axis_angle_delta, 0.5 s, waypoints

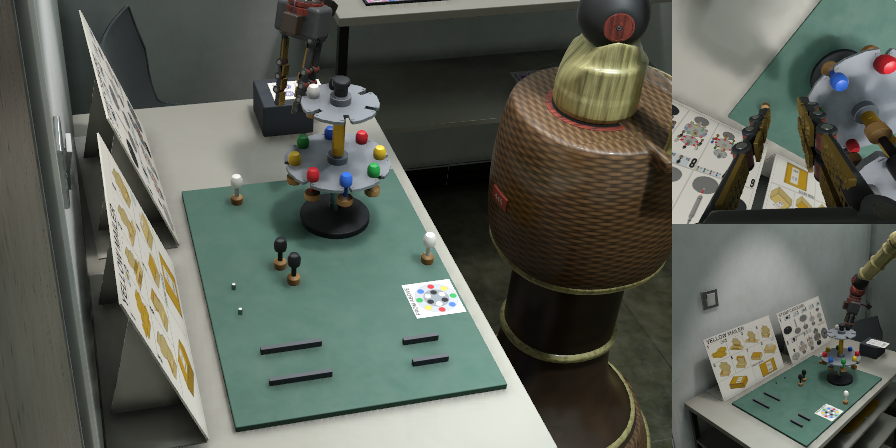R 588 -151 208, 18 17 -97, -64 77 2, 34. Base. Camera 1054 1434 1146, -27 -76 -60, -95 31 4

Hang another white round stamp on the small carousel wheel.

position: 10.1 2.9 -9.9; rotation: -0.02 -0.01 -1.00 25.0
base: 0.0 0.0 0.0
